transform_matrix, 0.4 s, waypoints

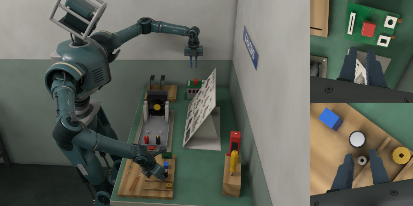R 473 -302 23, 26 40 -88, 84 -54 0, 26. L 514 478 216, 2 1 -100, 99 12 2, 16. Base. Camera 732 -1267 995, -23 83 -51, 97 24 -4
right matrix: 0.480 0.839 0.256 0.473 0.740 -0.544 0.395 -0.302 0.471 -0.001 -0.882 0.023; gripper: 0.026
left matrix: -0.117 0.993 0.016 0.514 0.993 0.117 0.008 0.478 0.006 0.017 -1.000 0.216; gripper: 0.016
base: 0.000 0.000 0.000

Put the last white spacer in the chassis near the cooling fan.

right matrix: 0.480 0.839 0.257 0.473 0.740 -0.545 0.394 -0.302 0.471 0.001 -0.882 0.021; gripper: 0.020
left matrix: -0.119 0.993 0.016 0.514 0.993 0.118 0.006 0.478 0.004 0.017 -1.000 0.216
